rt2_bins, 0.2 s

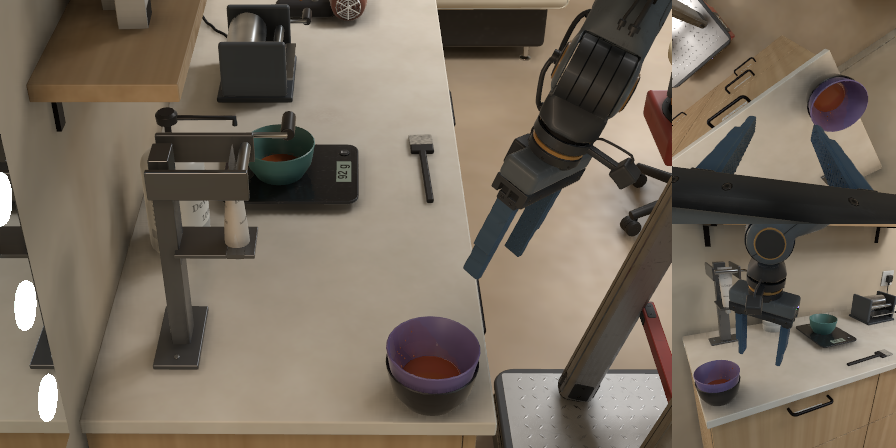R 429 400 1034, 31 -5 -95, 66 73 18, 80. Camera 607 1444 1853, 2 -80 -59, -100 -1 -1

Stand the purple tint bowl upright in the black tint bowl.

0 126 126 129 128 128 128 96
